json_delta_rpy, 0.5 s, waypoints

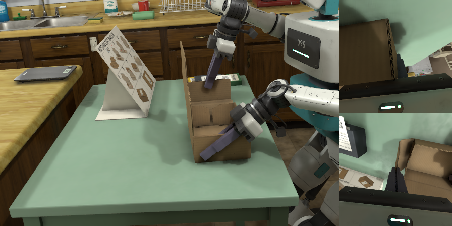R 447 -45 136, 30 -21 -93, 18 97 -16, 2. L 542 212 27, 79 -14 -60, 18 98 0, 9. Base. Camera 802 1156 557, -16 -91 -38, -97 21 -8

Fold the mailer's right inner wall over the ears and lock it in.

{"right": {"position": {"x": 9.8, "y": 55.2, "z": 8.8}, "rotation": {"roll": -8.7, "pitch": 1.2, "yaw": 1.0}, "grip": 0.33}, "left": {"position": {"x": 3.1, "y": 2.5, "z": -14.0}, "rotation": {"roll": -0.5, "pitch": -2.1, "yaw": 1.0}, "grip": 0.00}}
